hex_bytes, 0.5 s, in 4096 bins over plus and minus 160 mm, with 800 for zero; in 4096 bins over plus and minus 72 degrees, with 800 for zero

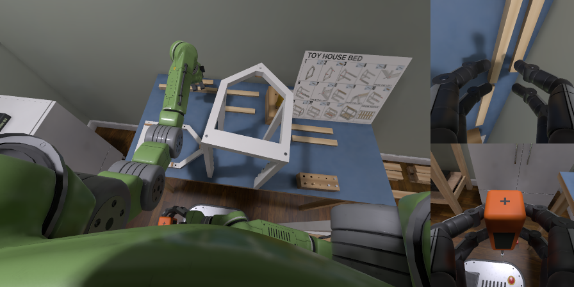R -165 661 8, -89 45 4, 3 -3 100, 34, tips 19 -22 144, 18 28 147, -18 27 146, -18 -24 143. L -80 622 641, 11 89 44, -16 -42 89, 29, tips 19 23 147, 18 -23 147, -18 -22 147, -18 22 147. Base. Camera 732, 0 90 44, 100 0 0

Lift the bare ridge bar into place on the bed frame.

800800800800800800D8A8008008008008008008008008008008008008207F4A5886D871957C48800800800800800800800800800800800800800800800
